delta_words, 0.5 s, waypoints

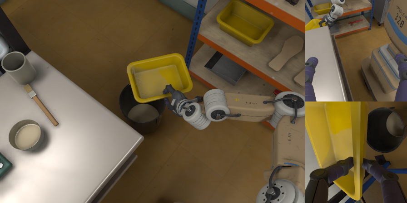R 63 937 444, -36 69 63, 11 70 -70, 0, tips 0 -8 145, 0 7 146. L -196 613 -78, 71 54 46, 54 1 -84, 126, tips 0 75 146, 0 -74 147. Camera 1516, 1 91 41, 100 -1 0

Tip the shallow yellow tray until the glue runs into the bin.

R left 4 up 3 away 1 tipaway 1t500522488i500471484 L right 0 tipaway 0
